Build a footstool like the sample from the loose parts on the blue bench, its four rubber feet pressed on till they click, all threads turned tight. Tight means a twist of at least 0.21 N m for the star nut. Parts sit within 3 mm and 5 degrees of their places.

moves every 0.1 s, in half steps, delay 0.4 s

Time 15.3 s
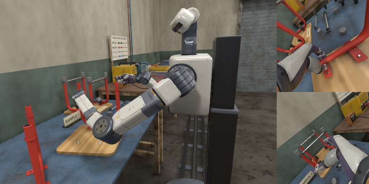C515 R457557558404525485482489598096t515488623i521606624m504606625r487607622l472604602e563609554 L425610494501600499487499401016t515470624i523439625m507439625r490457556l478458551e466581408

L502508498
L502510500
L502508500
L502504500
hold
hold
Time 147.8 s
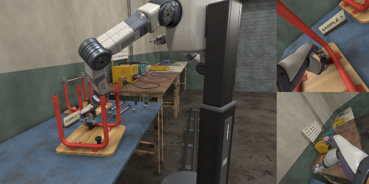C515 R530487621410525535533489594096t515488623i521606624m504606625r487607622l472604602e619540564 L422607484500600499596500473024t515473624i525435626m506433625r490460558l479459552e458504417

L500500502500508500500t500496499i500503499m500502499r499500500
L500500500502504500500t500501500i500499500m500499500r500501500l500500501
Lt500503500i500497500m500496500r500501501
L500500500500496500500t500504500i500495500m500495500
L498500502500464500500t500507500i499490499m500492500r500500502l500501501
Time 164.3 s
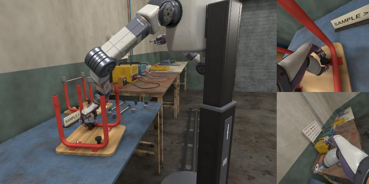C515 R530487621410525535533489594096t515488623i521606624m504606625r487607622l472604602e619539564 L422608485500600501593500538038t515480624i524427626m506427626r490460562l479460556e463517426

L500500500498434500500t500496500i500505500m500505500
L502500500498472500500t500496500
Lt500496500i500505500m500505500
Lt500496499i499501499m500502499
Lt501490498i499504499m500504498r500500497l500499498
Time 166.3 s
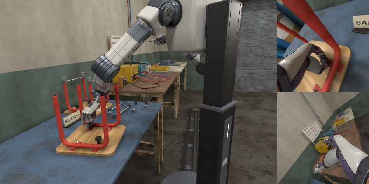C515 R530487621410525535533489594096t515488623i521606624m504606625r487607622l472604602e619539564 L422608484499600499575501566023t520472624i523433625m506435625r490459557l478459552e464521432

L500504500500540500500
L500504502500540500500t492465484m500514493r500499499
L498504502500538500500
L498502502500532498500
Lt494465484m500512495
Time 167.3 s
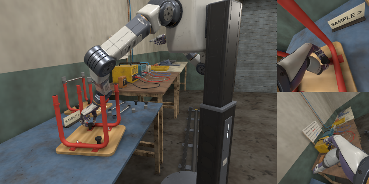C515 R530487621410525535533489594096t515488623i521606624m504606625r487607622l472604602e619539564 L422608483500600499599500514022t518472624i522432625m506437624r490457556l478458551e462513420

Lt497491498i500506499m500503499
Lt500501500i500499500m500499500
Lt500503500i499497500m500497500
Lt500504500i499495500m500495500
Lt498508500i500492500m501491501r500502504l500501501
Li501495500m501490501r500501504l501502505
Lt498504500i502499500r500502507l500501504
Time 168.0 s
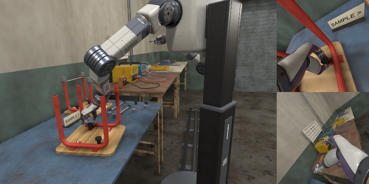C515 R530487621410525535533489594096t515488623i521606624m504606625r487607622l472604602e619539564 L422608483499600500599501514024t518473624i523431626m505436624r490457556l478458551e462513420

L500498500t498501500i501502500m500498500l500501503e494494503
L498488500m500501500r500500504l500500502
L498476500i500501500r500500502
L498470500r500500502l500500502
L500470500
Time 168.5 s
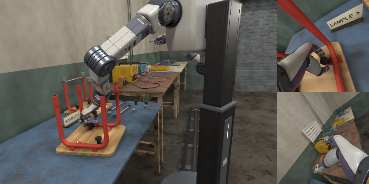C515 R530487621410525535533489594096t515488623i521606624m504606625r487607622l472604602e619539564 L422608484500600500599500513042t516481624i523424626m506424625r490459560l479460555e462513420

L500482500r500500502l500500502
hold
L500500500l501500501
Ll501500501
Lr500501500
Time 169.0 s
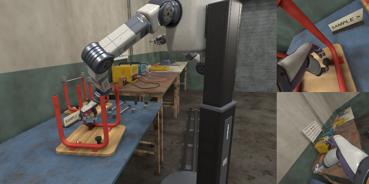C515 R530487621410525535533489594096t515488623i521606624m504606625r487607622l472604602e619539564 L422602484500600500599500513041t515481624i523426626m506425625r490459565l478460558e460509418

Ll500501501
hold
L502500500
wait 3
L501490494502504500500t500502500i500497500m500497500
L503476488504508500500
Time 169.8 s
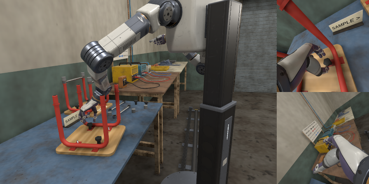C515 R530487621410525535533489594096t515488623i521606624m504606625r487607622l472604602e619539564 L422602484500600500599500513041t515481624i523426626m506425625r490460566l478461560e460509418

L510448483506512497500t500502500
L519424484508514495500
L530406501510514497500
L540406526510512501500
L546416550511510507500
L548424566513506511500
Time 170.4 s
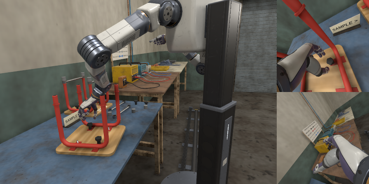C515 R529487621410525535533489594096t515488623i521606624m504606625r487607622l472604602e619539564 L423595482501600503600499507045t515483624i524423626m506423625r490460566l478461560e459503414

L550436577513504515500e496526524
L549444585513502515500e497546538
L550450591513502517500e502562550
L552456593514502519500e507572559
L552464595514504519500
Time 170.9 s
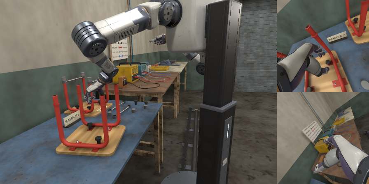C515 R530487621410525535533489594096t515488623i521606624m504606625r487607622l472604602e619539564 L434573492497599513600504498045t515483624i524423626m506422625r490460566l478461560e457493408

L552472597514504519500
L550484599514506519500
L550498599512508519500e525566584
L546518592513512517500e525554576
L537532580511514513500e525540558
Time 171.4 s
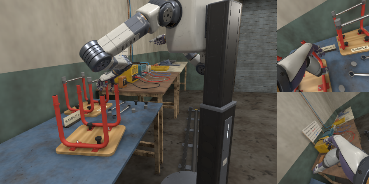C515 R530487621410525535533489594096t515488623i521606624m504606625r487607622l472604602e619540564 L446561515482595525598520497045t515483624i524423626m506422625r490460566l478461560e458508421

L525534554509512511500e519528534
L514526529507510509500
L505516510
L502506502
hold
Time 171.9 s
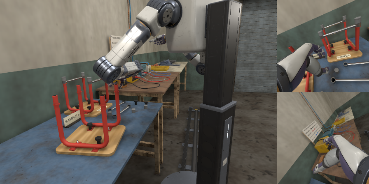C515 R530487621410525535533489594096t515488623i521606624m504606625r487607622l472604602e619539564 L457564538471588537594534492045t515483624i524423626m506422625r490460566l478461560e464523440

hold
R502500500 B501496500
L500500498 B507487500
B516474500
B523462500
B527454501
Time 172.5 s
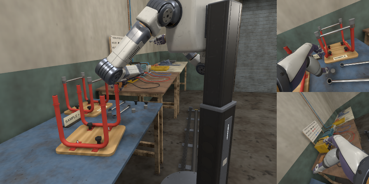C515 R530487621410525535533489594096t515488623i521606624m504606625r487607622l472604602e619539564 L458566541470587540592537489045t515483624i524423626m506422625r490460566l478461560e466525442

B529450501
B529452501
B525459500
B518468500
B511481500
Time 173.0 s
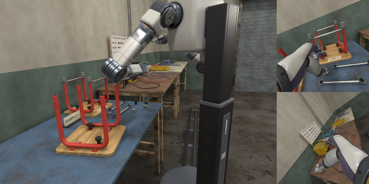C515 R535487637410525535533489594096t515488623i521606624m504606625r487607622l472604602e625539580 L464567557470587540592537489045t515483624i524423626m506422625r490460566l478461560e471525458

hold
hold
hold
hold
hold
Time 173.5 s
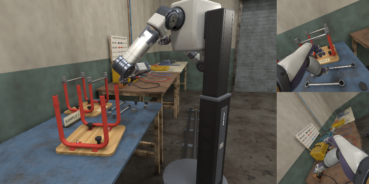C515 R543488661409525535533490594096t515488623i521606624m504606625r487607622l472604602e632539603 L472567580470587539592537489045t515483624i524423626m506422625r490460566l478461560e479525480

hold
hold
hold
hold
L500500500
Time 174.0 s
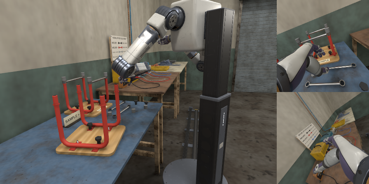C515 R543487659410525535533489594096t515488623i521606624m504606625r487607622l472604602e632539602 L471566578470587540592537490045t515483624i524423626m506422625r490460566l478461560e479525479

hold
L503502506496502498500
L505504512492504497500
L514524529488506495500
L526550548485508493500
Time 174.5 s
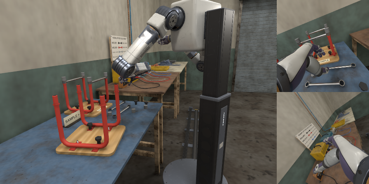C515 R542487659410525535533489594096t515488623i521606624m504606625r487607622l472604602e632539602 L471566578470587540592537490045t515483624i524423626m506422625r490460566l478461560e479525480

L536568565481510488500
L540574572475512484500e525520582
L542578572470510479500e528516591
L540580572468510477500e534512597
L536578567470508479500e540508596
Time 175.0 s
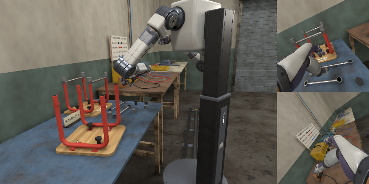C515 R542487659410525535533489594096t515488623i521606624m504606625r487607622l472604602e632539602 L475574586476591533593531482045t515483624i524423626m506422625r490460566l478461560e482529489

L533574563471506481500
L524560546477504486500
L514542527487504491500
L505522508494502495500
L500508502
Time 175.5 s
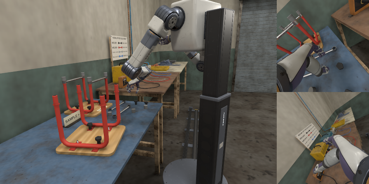C515 R542487659410525535533489594096t515488623i521606624m504606625r487607622l472604602e632539602 L486594603494599509595509469045t515483624i524423626m506422625r490460566l478461560e491532514

hold
hold
hold
hold
hold
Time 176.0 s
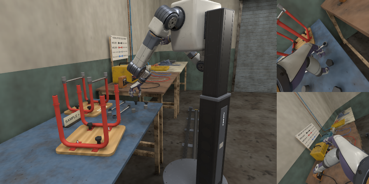C515 R543487659410525535533489594096t515488623i521606624m504606625r487607622l472604602e632539602 L489602607500600500594500467045t515483624i524423626m506422625r490460566l478461560e495532520

hold
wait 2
L498514500498504500500
L498530500498506500500
L500544500500508500500
L500546502500506500500
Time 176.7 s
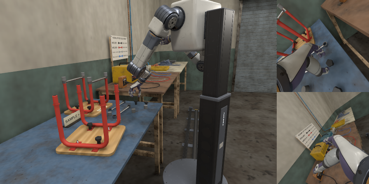C515 R543487659410525535533489594096t515488623i521606624m504606625r487607622l472604602e632539602 L489602607500600500594500467045t515483624i524423626m506422625r490460566l478461560e495532520

L500538500500504500500
L500524500
L500512500
L500504500
hold
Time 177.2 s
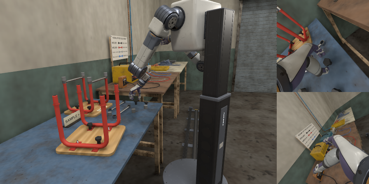C515 R542487659410525535533489594096t515488623i521606624m504606625r487607622l472604602e632539602 L488609608500600499593500462045t515483624i524423626m506422625r490460566l478461560e497533520

Lt500495500i500505500m500505500
hold
Lt500495500i500505500m500505500
Lt500496500i500506500m500505500
Lt500496500i500506500m500505500
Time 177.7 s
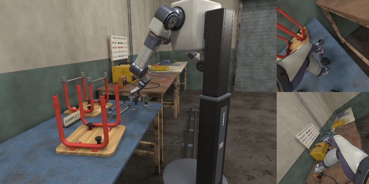C515 R543487659410525535533489594096t515488623i521606624m504606625r487607622l472604602e632539602 L488613607500600499592500462045t515483624i524423626m506422625r490460566l478461560e499534521

Li500506500m500505500
Lt500496500i500506500m500505500
Lt500501500i500501500m500505500
Lm500505500
Lt500497499i500504499m500501499
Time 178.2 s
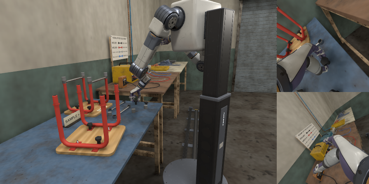C515 R543487659410525535533489594096t515488623i521606624m504606625r487607622l472604602e632539602 L488613607500600499592500462029t515476624i524432626m506432625r490460566l478461560e499534521

Lt501489498i500506499m500502499r500499499l501499499
Lt501486497i499507498r500500497l501500497
L500498500t501488498m500503499
L500490500i499507498m500504498r500500497l501500497
L500478500r500500497l501500497e486494497
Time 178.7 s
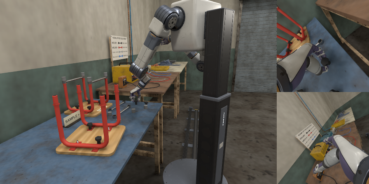C515 R543487659410525535533489594096t515488623i521606624m504606625r487607622l472604602e632539602 L488613607500600499592500462026t515477624i524435626m506435625r490460566l479461560e499534521

L500462500t501489497i499508498r500500497e478492494
L500450500t502488497r500500497l500500498e477490490
L500456500r500500497l500500498
L500468500l500500498
L500484500r500499498l500499498
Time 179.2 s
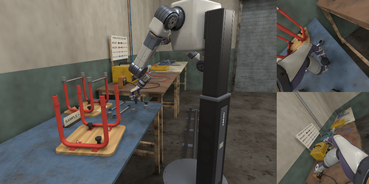C515 R543487659410525535533489594096t515488623i521606624m504606625r487607622l472604602e632539602 L488610608500600500592500462025t515475624i524435626m506435625r490460562l479461555e498533521

Lt501487497m500504499
Li499508498r499499498
Lr499499499l500499499
L500500500i498509498m500505498
L498496498500498500500t502486497r500498499l500499499
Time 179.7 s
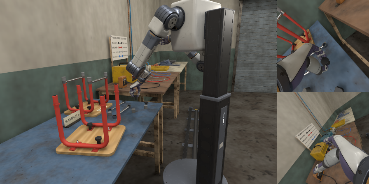C515 R543487659410525535533489594096t515488623i521606624m504606625r487607622l472604602e632539602 L488601607500600499592500462025t515475624i524435626m506435625r491460558l479460552e494532519

L498490498500492502500l500499499
L493482487502484502500
L484474473504476504500
L470468451505468508500
L460468434507464511500e482504454
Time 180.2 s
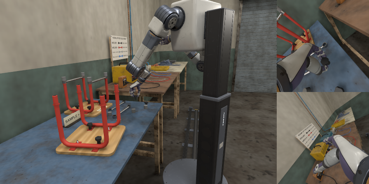C515 R543487659410525535533489594096t515488623i521606624m504606625r487607622l472604602e632539602 L488601607500600499593500463025t515475624i524435626m507435625r490458557l478459551e494532519

L453472420509462513500e477504442
L447472413511462513500e478502434
L448476407511462513500e480502428
L444476405513462513500e480500426
L442478401513462513500e483496422
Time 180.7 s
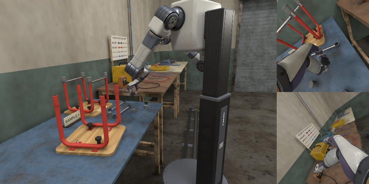C515 R543487659410525535533489594096t515488623i521606624m504606625r487607622l472604602e632539602 L480593595492600504599508491025t515475624i524435626m507435625r490457556l478458551e490533510

L442476401513464511500e485492420
L445478399513464511500e487488421
L445478399515462511500e487486423
L447478399515462509500e489482423
L449476399515462507500e492478425
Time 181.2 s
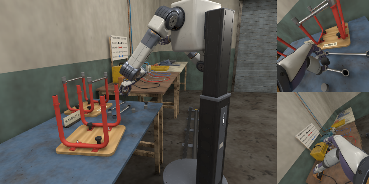C515 R543487659410525535533489594096t515488623i521606624m504606625r487607622l472604602e632539602 L467587573480597511596517521025t515475624i524435626m507435625r490457556l478458551e486533494

L451476397514462505500e494474427
L451478397514462503500e494470429
L455482398514462501500e494468429
L455482396512460499500e494464431
L457486392510460495500
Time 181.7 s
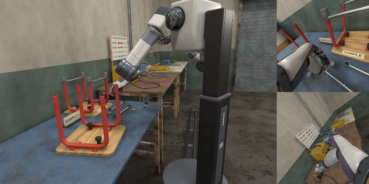C515 R543487659410525535533489594096t515488623i521606624m504606625r487607622l472604602e632539602 L453581547468594515582519554025t515475624i524435626m507435625r490457556l478458551e483528474

L457490392509460491500
L460496388509462489500
L460500388507462487500e495444441
L462504388505464484500t503485497i499510497m499505499e493442447
L460508388504464482500e494442453
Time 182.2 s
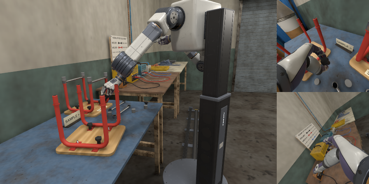C515 R543487659410525535533489594096t515488623i521606624m504606625r487607622l472604602e632539602 L441577521464592514559511580025t515475624i524435626m507435625r490457556l478458551e482520456

L462514388504466480500e495448461
L462516388502464480500e497454470
L464520388500466480500e496466480
L461524390500466480500e497478488
L461530390498466480500
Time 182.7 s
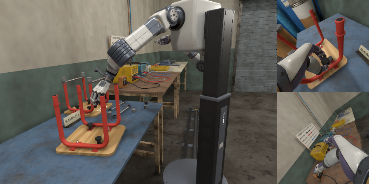C515 R543487659410525535533489594096t515488623i521606624m504606625r487607622l472604602e632539602 L430578489475596509528499596024t516475625i524435626m506436625r490457556l478458551e481503439

L463534392498464480500
L467542399496464482500
L470548411495466484500
L480548434497474488500t501485496m500504498
L489542461497482494500
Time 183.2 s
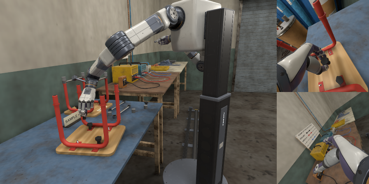C515 R543487659410525535533489594096t515488623i521606624m504606625r487607622l472604602e632539602 L422584463489599503500497600024t516475625i524435626m506436625r490457556l478458551e480499436

L497528484496490498500
L498512496
hold
L500500502
hold
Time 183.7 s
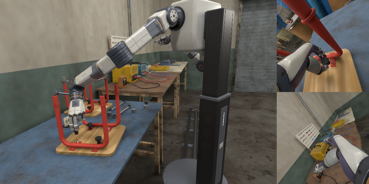C515 R542487659410525535533489594096t515488623i521606624m504606625r487607622l472604602e632539602 L417596446500600500476500597024t515475624i524435626m506436625r490457556l478458551e479509446

hold
hold
L500508500
L500518500502498500500
L500528500
L500532498
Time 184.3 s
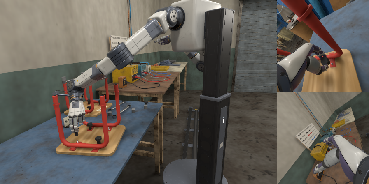C515 R542487659410525535533489594096t515488623i521606624m504606625r487607622l472604602e632539602 L416596446500600499476501597024t515475624i524435626m506436625r490457556l478458551e479509447

L500530500
L500522500
L500518500
L500516500
L500514500
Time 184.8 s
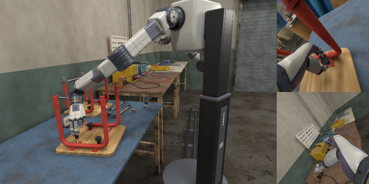C515 R543487659410525535533489594096t515488623i521606624m504606625r487607622l472604602e632539602 L417601446500600500475500597024t515475624i524435626m506436625r490457556l478458551e479512450

L500510500
L500504500
hold
hold
L498504500500538500500t501484496i498511497
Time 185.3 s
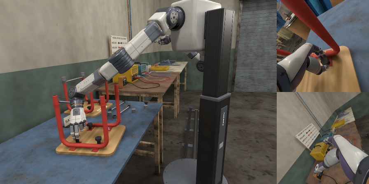C515 R543487659410525535533489594096t515488623i521606624m504606625r487607622l472604602e632539602 L417606446500600500475500597024t515475624i524435626m506435625r490457556l478458551e479515454

L498504500500578500500t502483496m500505499
L500502500500600500500i498512496e519446417
L500504500502602498500
L500504500502600498500
L500504502500600498500
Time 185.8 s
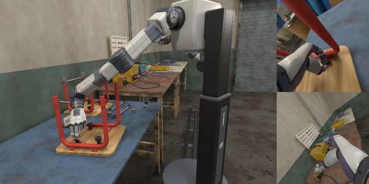C515 R543487659410525535533489594096t515488623i521606624m504606625r487607622l472604602e632539602 L416607445500600500482500598024t514474624i524435626m506435625r490457556l478458551e480515452

L500502502500600500500
L502502502502594500500
L502502502502564498500
L502502502500528498500t501487497i499509498m500504499
L502502502500508500500t500496499i500504499m500502499
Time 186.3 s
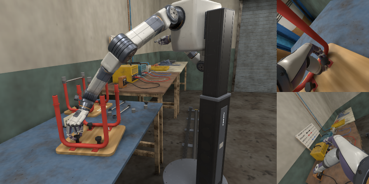C515 R543487659410525535533489594096t515488623i521606624m504606625r487607622l472604602e632539602 L416606445500600499571500571024t515475624i523435625m506436625r490457556l478458551e483497433

Lt500502500i500499500m500499500
L502500502502502500500t500504500i500497500m500497500
L502500502502496500500t500506500i499496500m500495500
L500498502500464500500t500506500i500493499m500491499r500501502l500502504e495512510
L498498502500428500500t500503500i500494499m500491499r500502506l500501503
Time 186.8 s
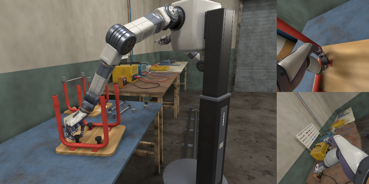C515 R543487659410525535533489594096t515488623i521606624m504606625r487607622l472604602e632539602 L416606445501600499592500539025t515474624i524434626m506435626r490457556l478458551e483492431

L498498500500408500500i500497500m500496500r500500505l501502506
L500502500500404500500r500501503
L500502500498402500500i500501500r500500502l500500503
L500500500498402500500r500500502l500500502
L502500500500404500500r500500502l500500502
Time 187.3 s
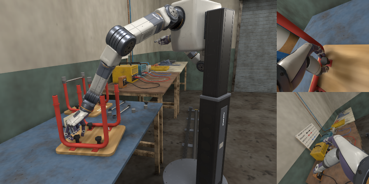C515 R543487659410525535533489594096t515488623i521606624m504606625r487607622l472604602e632539602 L416606446500600500581500559039t515481624i523426625m506426625r490459558l478460553e483495432

L502500500500404500500t500495500i500504500m500505500r500501504l501501502
L500500500500404498500r500501503
L500500502500410498500t500495500i500504500m500505500
L502500502498442498500t500496500i500504500m501505500
L502500500498474500500t500496500i500504500m501505500
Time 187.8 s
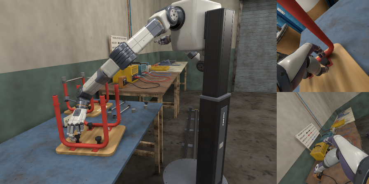C515 R543487659410525535533489594096t515488623i521606624m504606625r487607622l472604602e632539602 L416606445499600501509499600040t515481624i523426625m506425625r490459563l478461558e482511444

L502500498498492500500t500496500i500501500m500505500
L500500498500502500500t500498499i500501500m500502499
L498500498500532500500t501490497i500503499m499504498r500500498l500499499e516494455
L498500498500564502500t501485496i499507498m500506497r500500497l500500497
L500500498500586500500t501487497i499506499m500506498l501500497
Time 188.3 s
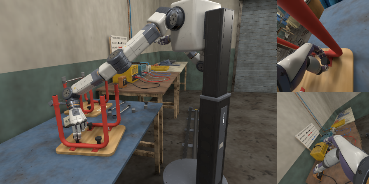C515 R542487659410525535533489594096t515488623i521606624m504606625r487607622l472604602e632539602 L416606446500600501451500587028t515475625i524431625m507432626r490460566l479461559e475516463

L500500498500594500500t501486497i499506499m500506498r500500497l501500497
L500500498500596500500t501485496m500507498r500500497l501499497
L500500500500598500500t501483495i499506498m500507497
L500500500500598500500r500500497l500500498e503432440
L500498500500598500500l500500498
